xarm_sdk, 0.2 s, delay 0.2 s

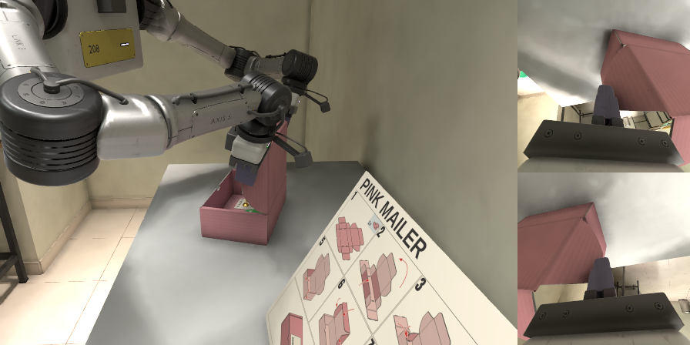R 442 -158 187, -24 23 -94, -9 -97 -21, 0. L 452 178 188, -26 -22 -94, 3 -98 22, 0. Base. Camera 616 -825 483, -20 90 -38, 98 22 0
right.set_servo_cartesian([442.1, -158.0, 187.0, -167.4, 14.9, -1.7])
right.set_gripper_position(0)
left.set_servo_cartesian([451.6, 178.3, 187.7, 166.9, 14.9, -1.8])
left.set_gripper_position(0)
base.move(0.0, 0.0, 0.0)

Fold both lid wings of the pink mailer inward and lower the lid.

right.set_servo_cartesian([418.7, -127.0, 183.8, -158.3, 15.0, -1.8])
left.set_servo_cartesian([426.8, 149.2, 184.9, 158.0, 15.1, -1.6])
base.move(0.0, -0.1, 0.0)
